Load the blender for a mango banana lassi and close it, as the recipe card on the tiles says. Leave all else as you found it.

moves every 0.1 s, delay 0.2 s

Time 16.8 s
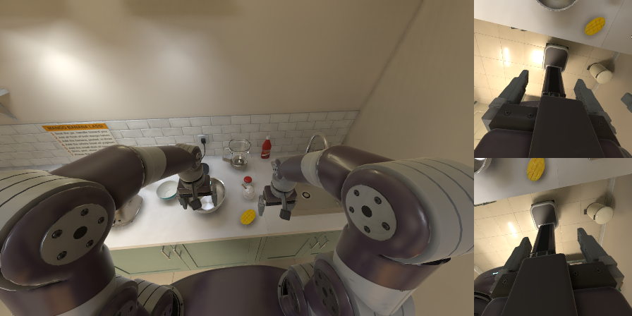C543 R534637325500600501599500510094e542536271 L466629327500600500599500510094e453537268 E494543

L478507502500502500495
L456514505500504501490
L448516506501504501500
L447516506501504502496
L448516505501505502500
L448516504502505502495
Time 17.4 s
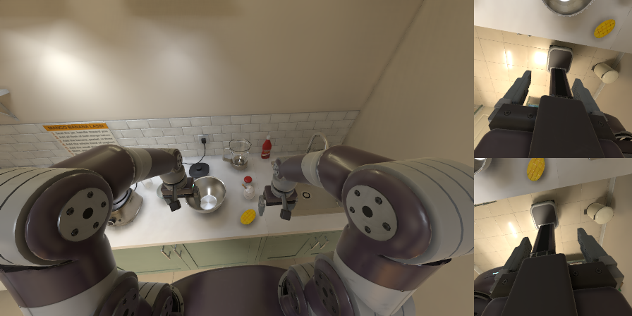C543 R534637324500600501599500510094e542536271 L449635329500600501600500505080e450538271 E494543

L449516503502505503500
L448516503502505503495
L447516503502504503500
L448517502503504503495
L448517501503505503500
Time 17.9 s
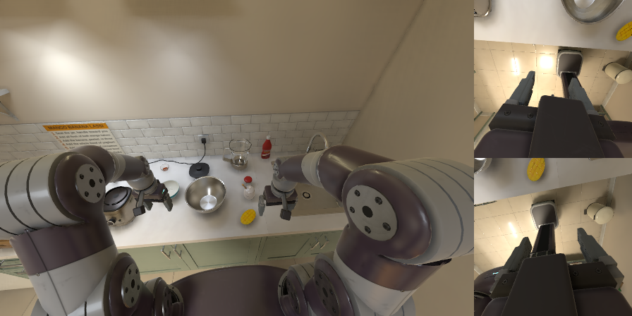C543 R534637324500600501599500510094e542536271 L420644331498600503600502496070e442541279 E494543

L448516501503505503495
L448516500503505504500
L448517499503505504495
L448517498503505504500
L448517498504504504495
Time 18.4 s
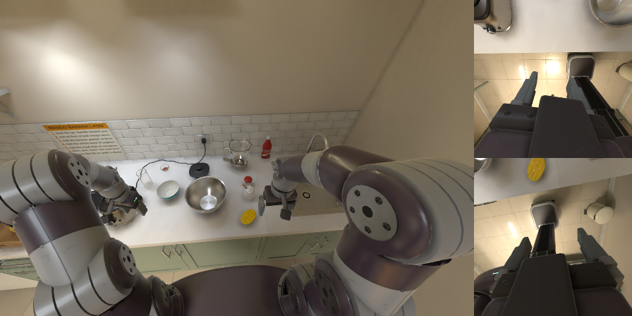C543 R535637324500600501599500510094e543536271 L392654332495600508599506487055e428548286 E494543

L448517498504504504500
L448517497504505504500
L448518496504505505500
L449518495504505505500
L449517495504505505500
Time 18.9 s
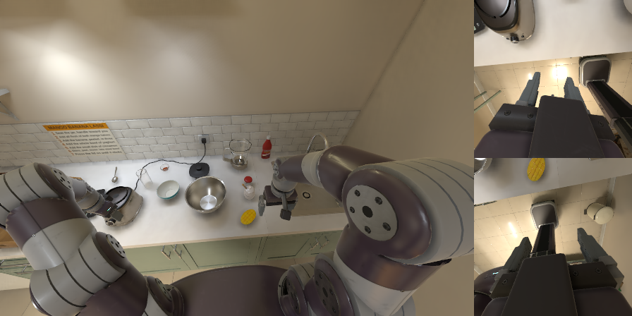C543 R535637324500600501599500510094e543536271 L364664331492599515597512479050e410558290 E494543

L449517495505505506500
L449518494505505506500
L450518494505505507500
L450518494506505507500
L453516493506504507500
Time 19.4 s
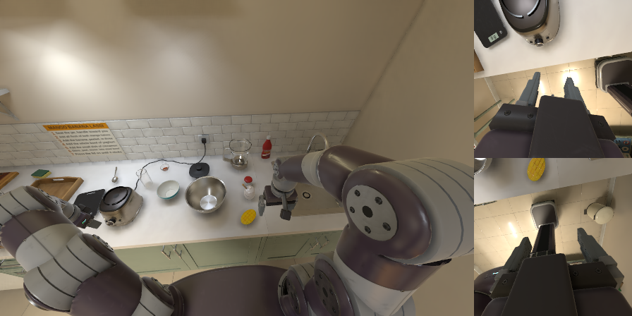C543 R535637324500600501599500510094e543536271 L333676327485596524593522470050e391577288 E494543

L471509495
L491502498501501503500
hold
hold
L501498499
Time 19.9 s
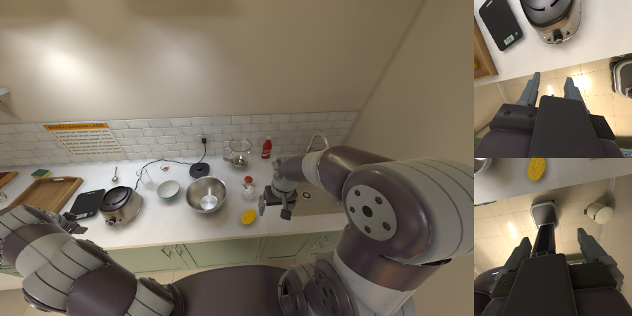C543 R535637325500600501599500510094e544536271 L321681326480593530590529467050e385587286 E494543

hold
L500499498
L500498498
hold
hold
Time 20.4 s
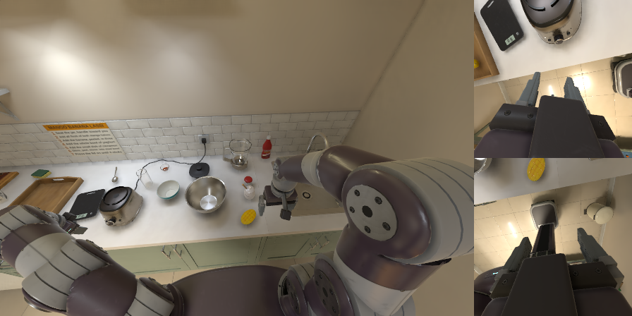C543 R535637324500600501599500510094e543536271 L320681325480593530590530467050e384587285 E494543

hold
hold
B502499500
B507498500
B510497500
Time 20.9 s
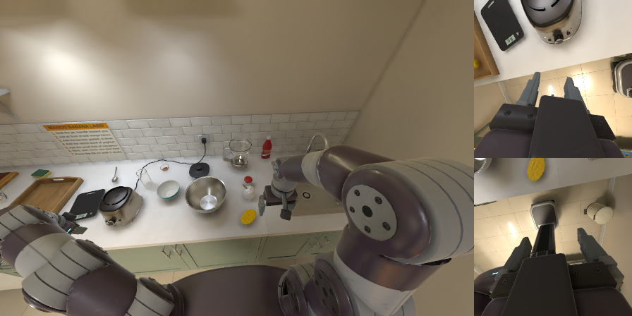C543 R535637325500600501599500510094e543536271 L320681325480593530590530467050e384587285 E494543

L502499502500500500500
B502499494
B501500481
B500499468
B500498456
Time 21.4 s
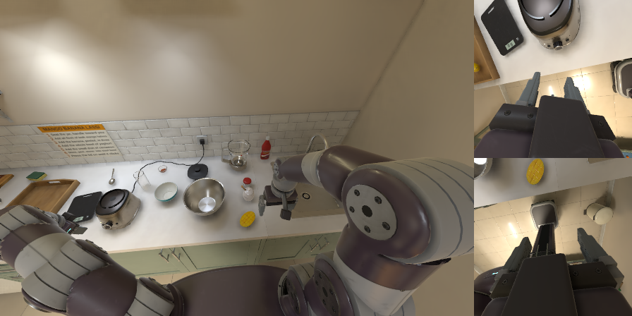C543 R535637324500600500599500510094e543536270 L320681325480593530590530467050e384587284 E494543

B500498445
B500498436
B501498430
B501498426
B500497427
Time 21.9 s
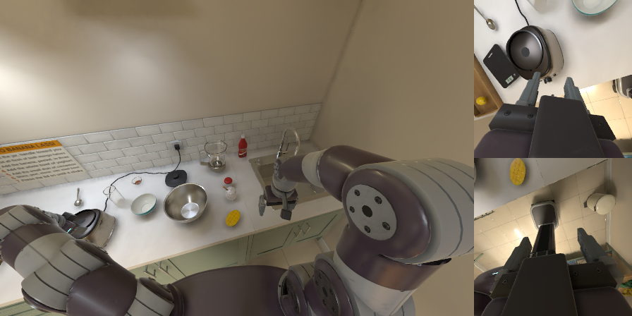C543 R535637324500600501599500510094e542536272 L320681325480593530590530467050e383587282 E494543

B500497430
B501498435
B501498444
B500498455
B500499467
